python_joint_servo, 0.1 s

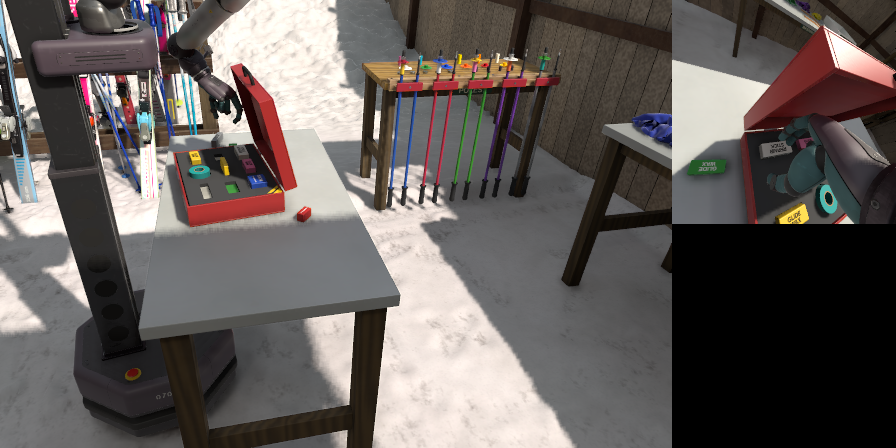R joints 14 85 43 132 45 -86 -7, 335 100 952, 3 10 -99, 77 -63 -4, 53, tips 15 13 125, 24 81 126, 6 81 126, -10 41 66, -21 39 60. Torso joints 925. Base. Camera 83 -1382 1471, 34 78 -52, 92 -38 3
arm.servo_j([0.252, 1.484, 0.749, 2.312, 0.788, -1.508, -0.131])
arm.gripper.move(0.053)
arm.move_thumb(0.015, 0.013, 0.125)
arm.move_index(0.024, 0.081, 0.126)
arm.move_middle(0.006, 0.081, 0.126)
arm.move_ring(-0.010, 0.041, 0.066)
arm.move_little(-0.021, 0.039, 0.060)
torso.move(0.925)
base.move(0.000, 0.000, 0.000)

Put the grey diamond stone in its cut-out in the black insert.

arm.servo_j([0.036, 1.627, 0.844, 2.178, 0.867, -1.643, -0.041])
arm.move_little(-0.021, 0.039, 0.059)
